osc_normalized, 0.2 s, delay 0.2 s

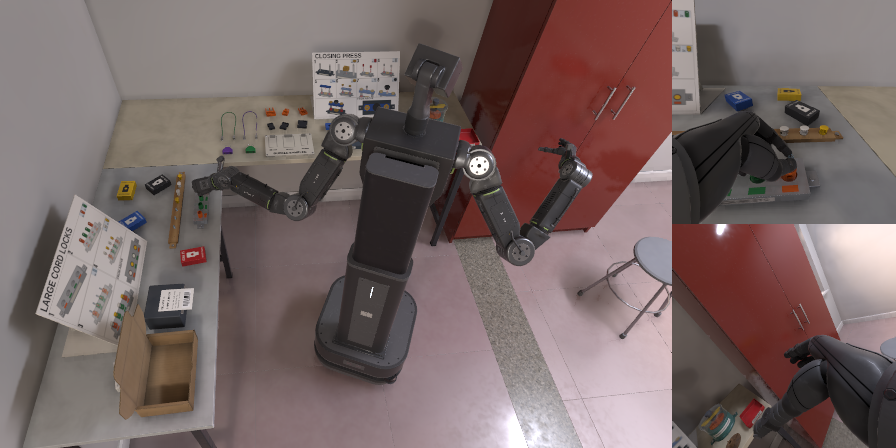R 346 -460 366, 66 68 -32, 71 -70 1, 81, tips 13 -10 103, 18 89 104, 3 90 105, -11 90 102, -24 88 86. L -7 759 61, 51 44 -74, 65 -76 0, 0, tips 13 -32 104, 14 -48 105, 6 -37 56, -8 -34 50, -18 -34 45. Base. Camera -1031 -50 1309, 63 15 -77, 30 -95 6

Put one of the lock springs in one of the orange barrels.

[0.000, 0.000, 0.000, 0.000, 0.000, 0.000, -1.00, 0.000, 0.000, 0.000, 0.000, 0.000, 0.000, 0.000, 0.000, 0.000, 0.000, 0.000, 0.000, 0.000, 0.000, 0.000, -0.002, -0.003, -0.035, 0.000, 0.000, 0.000, 0.99, 0.000, 0.000, 0.000, 0.000, 0.000, 0.000, 0.000, 0.000, 0.000, 0.000, 0.000, 0.000, 0.000, 0.000, 0.000, 0.000, 0.000, 0.000]
